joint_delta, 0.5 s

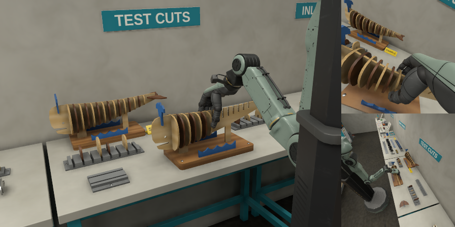R joints -22 -2 130 9 -87 8, 475 225 936, -3 21 -98, 94 35 5, 63, tips 21 15 149, 28 105 150, 5 88 148, -16 91 146. Torso joints 669. Base. Camera -574 341 1307, 95 2 -31, 1 -100 -5

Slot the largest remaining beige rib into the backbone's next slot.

R549547511532437473522t499489500i500509500m500517501r500516500 B500500500
